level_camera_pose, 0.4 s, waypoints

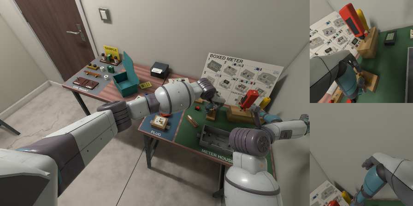R 501 451 331, 48 41 77, 88 -24 -42, 119, tips 21 -14 152, 30 130 154, 6 130 155. L 358 692 541, 0 100 0, -90 0 -44, 8, tips 24 -38 133, 26 -79 136, 9 -54 93. Camera 726, 0 75 66, 100 0 0
R625613333548541577588476458119t500500500i500500500m500500500 L589673385500600500410500456008t500500500i500500500m500500500

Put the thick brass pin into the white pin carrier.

L589673385500600500410500456002t500497500i500504500
